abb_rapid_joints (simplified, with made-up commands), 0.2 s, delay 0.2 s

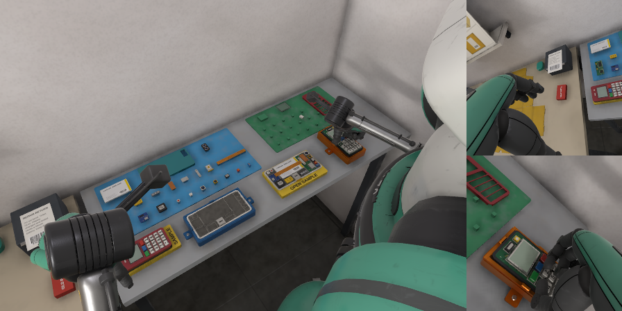R joints -21 17 13 116 -17 -99 98, 259 -450 41, 4 -1 -100, -28 -96 0, 7, tips 18 31 107, 18 62 108, 7 44 74, -10 41 66, -22 39 60. L joints 19 52 0 134 49 -99 34, 415 274 341, 0 0 -100, -100 0 0, 96, tips 15 12 123, 21 -106 124, 4 -106 125, -12 -107 122, -28 -104 102. Torso joints 341. Base. Camera 116 328 812, 39 -53 -75, -83 -56 -3
T_ROB_R: MoveAbsJ [-21.1,16.8,12.9,115.7,-16.5,-99.4,98.3], v10, fine, tool0;
T_ROB_R: g_MoveTo 6.6;
T_ROB_R: Set_thumb [17.6,31.5,106.7];
T_ROB_R: Set_index [17.9,62.1,107.7];
T_ROB_R: Set_middle [6.7,43.9,73.6];
T_ROB_R: Set_ring [-9.7,40.6,65.9];
T_ROB_R: Set_little [-21.7,38.7,59.7];
T_ROB_L: MoveAbsJ [19.5,52.3,0.0,134.0,48.9,-99.0,33.8], v10, fine, tool0;
T_ROB_L: g_MoveTo 96.0;
T_ROB_L: Set_thumb [15.1,12.0,123.1];
T_ROB_L: Set_index [21.1,-105.7,124.2];
T_ROB_L: Set_middle [4.0,-106.2,125.3];
T_ROB_L: Set_ring [-12.5,-106.9,121.5];
T_ROB_L: Set_little [-28.1,-104.4,102.2];
Set_torso [341.2];
Set_base [0.0,0.0,0.0];

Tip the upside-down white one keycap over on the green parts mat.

T_ROB_R: MoveAbsJ [-30.2,32.5,17.3,112.3,4.3,-63.0,76.7], v400, fine, tool0;
T_ROB_R: g_MoveTo 8.2;
T_ROB_R: Set_thumb [17.6,30.2,106.9];
T_ROB_R: Set_index [17.6,63.3,107.7];
T_ROB_R: Set_middle [6.7,43.9,73.7];
T_ROB_R: Set_ring [-9.7,40.6,66.1];
T_ROB_R: Set_little [-21.2,38.8,59.2];
T_ROB_L: MoveAbsJ [19.2,52.3,0.0,134.0,48.8,-98.8,33.8], v10, fine, tool0;
Set_base [-0.1,0.2,0.0];
